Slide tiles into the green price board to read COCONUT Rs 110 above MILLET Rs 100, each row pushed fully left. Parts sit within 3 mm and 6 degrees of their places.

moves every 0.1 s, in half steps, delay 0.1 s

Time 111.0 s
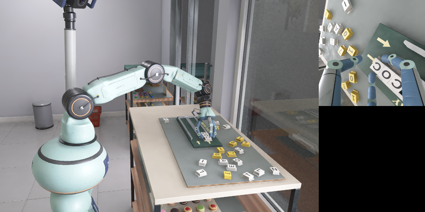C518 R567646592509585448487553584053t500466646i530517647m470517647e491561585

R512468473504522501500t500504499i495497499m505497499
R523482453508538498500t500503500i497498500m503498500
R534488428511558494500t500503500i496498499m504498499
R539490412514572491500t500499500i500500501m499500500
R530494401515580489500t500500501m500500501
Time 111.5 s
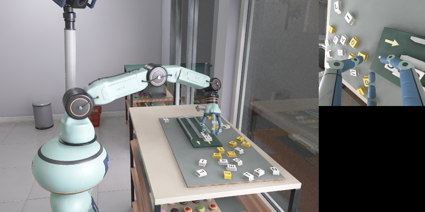C518 R572640580493589454519546587045t500469646i526515646m474515646e499572574

R518498396517582486500m499500501
R514504399516580484500t500501500
R519512402515582481500
R531522406516580478500
R541526410517578476500i500500499
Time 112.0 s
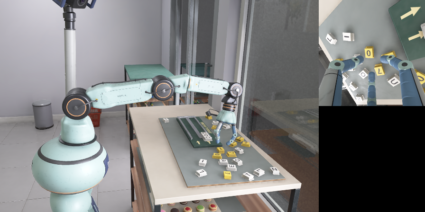C518 R578642554481596480581527552046t500470646i527516647m473515647e505576552

R548528420516570472500
R554524431514558471500
R544516455510538478500
R528508476506520486500
R513502494
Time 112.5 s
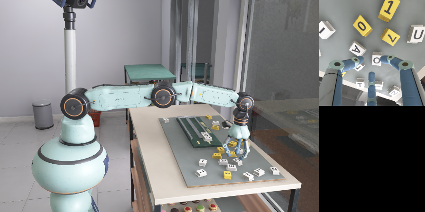C518 R591648536498600500600502504046t500470646i527516646m473515647e505579539

R504498499
hold
hold
R506514500497502497500
R511528501492502494500
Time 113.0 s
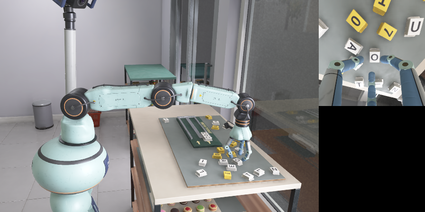C518 R592648536500600500600500503046t500470646i527516646m473515647e506579539

R509532501492502496500
R508528500495502497500t500505500i496497500m506497500
R506520498t500511500i490494500m511494500
R502510499t500511500m511494500
Rt500512500i490494500m511494499
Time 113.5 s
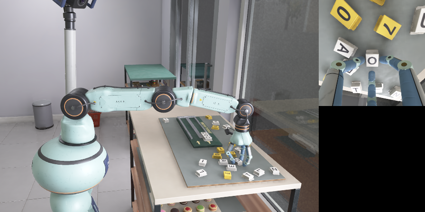C518 R594655536502600495600498501030t500477647i521513647m481511647e506583540

Rt500501499i498498499m502499499
Rt500503497i495496496m502499497
Ri495495496
hold
Ri497495498
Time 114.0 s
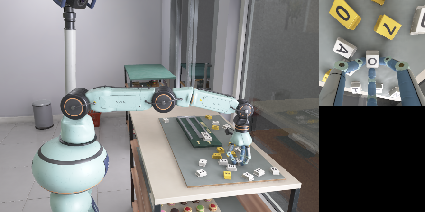C518 R594655536502600495600498501026t500478646i520513646m486508644e506583540

R500496500
R498490501
R497480503
R495466506500498500500
R487466519501486504500
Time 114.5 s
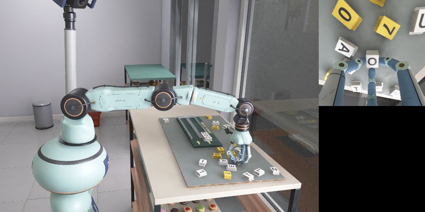C518 R593651537503600495600498502026t500478646i520513646m486508644e505578540

R478476545501466510500
R468484573502446512500
R455488598503428510500
R446488614505416503500
R444492616505412496500
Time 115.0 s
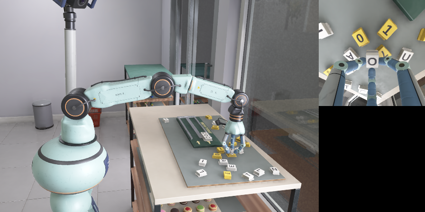C518 R585647555497600497588504548026t500478646i520513646m486508644e501560551

R446496609505416494500
R451500597504424492500
R463502575502442493500
R480500542501466496500
R491502519502484499500
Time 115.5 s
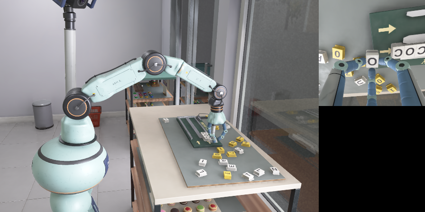C518 R572646581505600500537498593026t500478646i520513646m486508644e493546561

Ri497494499
hold
hold
R500504500
R502512499500498500500
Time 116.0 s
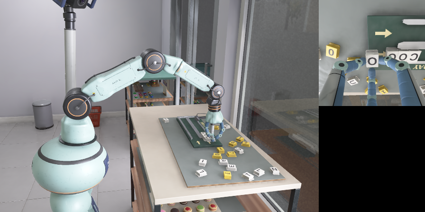C518 R572646582505600501535498594026t500478646i521512647m486508644e493546562

R502520499
R502522499
R500518506
R498512513
R495506525499498498500
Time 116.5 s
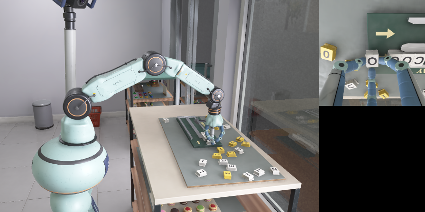C518 R572652583505600501534498594026t500478646i521512647m486508644e494549563

R494502533
R496502539500500500500
R495502537
R494502535
R495502531t500502499i497496498
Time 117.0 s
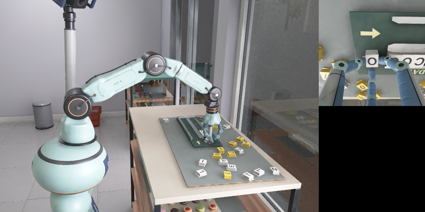C518 R570652592505600501534498594026t500477646i521512647m486508644e493550567

R498502520t500501500i499499499
R499502509t500499500i501501500m499501500
Rt500497500i503502500m497502500
Rt500495499i505502500m495503500
R500502500t500493500i507503500m491505502
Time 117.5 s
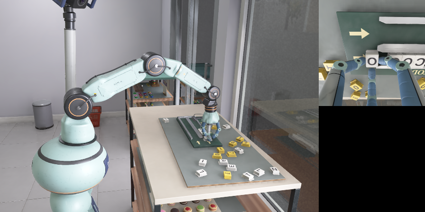C518 R570652595505600501534498594030t500475646i522513646m485509644e493550569

Rt500495500m491505502
Ri503502500m493504502
Rm495502501
Rm497501501
R500498500
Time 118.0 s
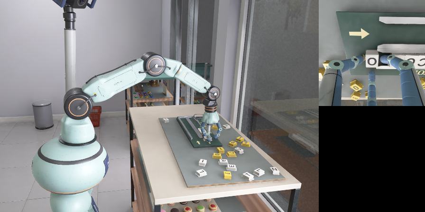C518 R570652595505600501534497594046t500469646i527516646m475515646e493550569

R500492500i501501501
R500482500i500500501
R501470497500502500500i499499500
R506460492502508499500t500497501i501501500m497502500
R522466470506524498500
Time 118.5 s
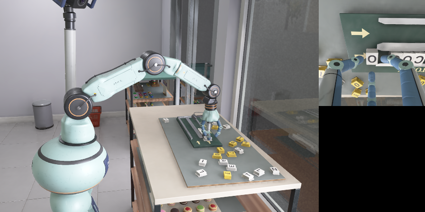C518 R570647595505600501535497594047t500469646i528516647m473515647e492547568

R539478444509544495500i502501500
R556484419513564494500t500499500
R567482406517578493500
R572486396518586492500
R573490393520586490500
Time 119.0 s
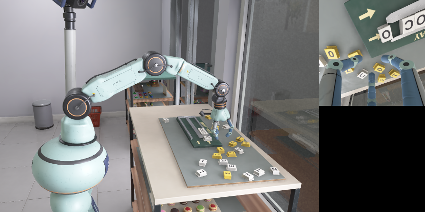C518 R584641576513599508578485561052t500466647i530517647m471517647e496550555

R573496393521586487500
R576498394522588485500
R574504395526586483500
R573510397528584481500
R573516397529582478500
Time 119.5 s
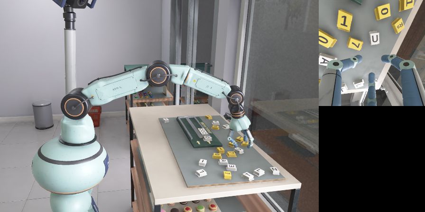C518 R605640547533594511593470480052t500466647i530517647m471517647e501560539

R573520397531580473500
R565522406531572471500
R556520419527560473500
R540514446519540479500
R519508475509520489500
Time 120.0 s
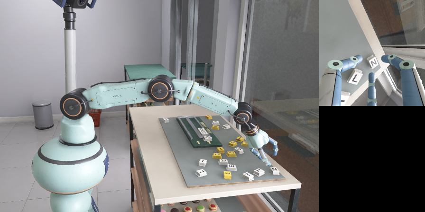C518 R623645522558581506552469420052t500466647i530517647m471517647e504572529

R508504491502508493500
hold
R501500502500500500500
hold
hold
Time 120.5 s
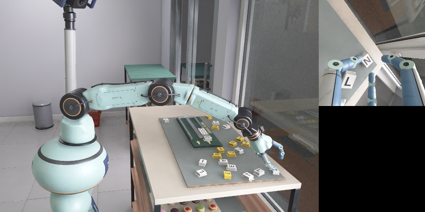C518 R625646520561579505546469417053t500466647i530517647m471517647e504572529

R504506501499500498500
R511514501
R517524501499500498500
R521530502
R517528501501500497500
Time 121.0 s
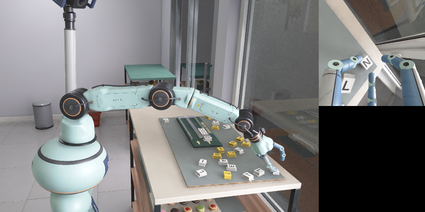C518 R628649520562578504545469417053t500466647i530517647m471517647e505583529

R508520500t500507500i494497500m505497500
R504508499t500513500i489494500m511494500
R500506500t500513500i489494500m511494500
Rt500510500i489493500
Rt500499499i489493500m499499499
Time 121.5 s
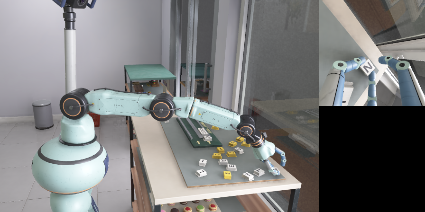C518 R629653520563578505545469416035t500475648i520512647m477516648e505588529

R502502499t500505497i497498498m506493497
Rt500507497i499499497m508491496
Rm508492497
R500498500
R500494500
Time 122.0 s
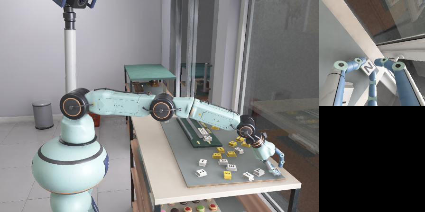C518 R629653520563578505545469416030t500476647i514508644m478516647e505589529

R500486500
R497474503
R492466507499496503500
R478470524495484512500
R461480544493470519500
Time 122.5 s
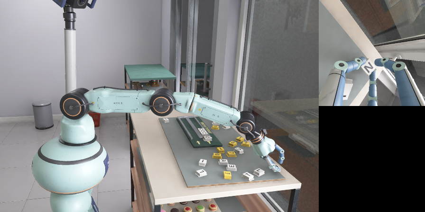C518 R628647521561579506548469418030t500476647i514508644m478516647e505580529

R441488567493454523500
R426490584494442527500
R417490595497434524500
R415492596500432519500
R415494596502430514500
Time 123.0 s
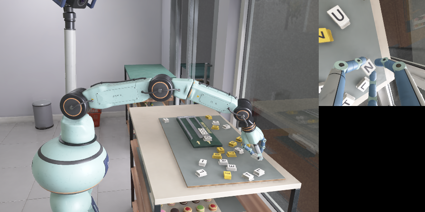C518 R609644542536590525586478454030t500476647i514508644m478516647e502563535

R417496595507430510500m506491497
R417498595512428505500
R417500595515428500500
R417502595518432497500
R417504595523432493500
